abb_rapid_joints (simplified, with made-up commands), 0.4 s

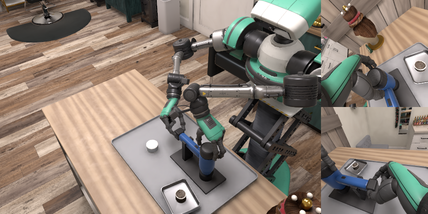R joints 62 54 -59 111 -116 45 -111, 543 -65 132, -1 69 -72, 100 0 -1, 19, tips 15 23 124, 15 68 125, 7 45 63, -10 43 56, -22 42 51. L joints 119 11 -115 72 97 -110 145, 544 109 177, 1 -1 -100, 6 -100 1, 69, tips 15 -5 124, 24 -89 126, 6 -89 126, -10 -41 66, -22 -39 59. Torso joints 252. Base. Camera 1016 555 957, -40 -63 -66, -81 58 -6
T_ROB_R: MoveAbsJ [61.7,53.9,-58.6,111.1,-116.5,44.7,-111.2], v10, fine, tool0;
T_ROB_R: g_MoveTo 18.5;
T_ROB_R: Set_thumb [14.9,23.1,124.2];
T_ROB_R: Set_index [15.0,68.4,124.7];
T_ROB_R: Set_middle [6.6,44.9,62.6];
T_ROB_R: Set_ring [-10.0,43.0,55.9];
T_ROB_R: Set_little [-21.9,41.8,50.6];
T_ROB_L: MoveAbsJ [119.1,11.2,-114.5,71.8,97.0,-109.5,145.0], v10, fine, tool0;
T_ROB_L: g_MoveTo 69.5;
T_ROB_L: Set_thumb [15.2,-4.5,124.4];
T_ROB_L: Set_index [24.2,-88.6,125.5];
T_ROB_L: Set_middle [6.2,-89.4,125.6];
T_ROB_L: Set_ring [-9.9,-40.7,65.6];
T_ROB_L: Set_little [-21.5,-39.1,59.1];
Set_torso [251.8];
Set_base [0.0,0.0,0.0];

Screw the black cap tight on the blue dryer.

T_ROB_R: MoveAbsJ [61.5,53.8,-58.8,110.7,-116.4,44.4,-111.5], v10, fine, tool0;
T_ROB_R: g_MoveTo 3.6;
T_ROB_R: Set_thumb [16.3,42.6,119.2];
T_ROB_R: Set_index [17.4,51.8,120.1];
T_ROB_R: Set_middle [6.6,44.9,62.5];
T_ROB_R: Set_ring [-10.1,43.2,55.8];
T_ROB_R: Set_little [-21.5,41.8,50.5];
T_ROB_L: MoveAbsJ [116.6,7.6,-114.8,63.0,101.9,-113.7,152.8], v100, fine, tool0;
T_ROB_L: g_MoveTo 53.7;
T_ROB_L: Set_thumb [15.8,-18.9,123.4];
T_ROB_L: Set_index [23.7,-81.6,125.5];
T_ROB_L: Set_middle [6.1,-80.6,124.2];
T_ROB_L: Set_ring [-9.9,-40.8,65.4];
T_ROB_L: Set_little [-21.2,-39.1,58.7];
Set_torso [253.9];
Set_base [-0.2,-0.1,0.0];
